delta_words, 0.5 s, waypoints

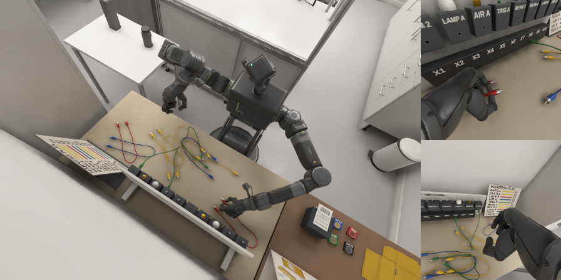R -82 722 482, 11 96 -25, -91 0 -41, 12, tips 17 28 106, 17 66 108, 6 43 74, -10 40 66, -21 39 60. L 170 1076 160, -36 85 39, 73 0 68, 1, tips 17 -34 106, 19 -57 108, 7 -44 65, -9 -41 57, -21 -40 52. Base. Camera 1105, 8 89 44, 100 -9 0

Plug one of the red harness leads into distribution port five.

R left 1 up 1 away 1 close 1t499500500i500501500m500500500r500500500l500500500 L up 2 close 1t501489495i502512493m500499499r499498499l500498498 B500500501
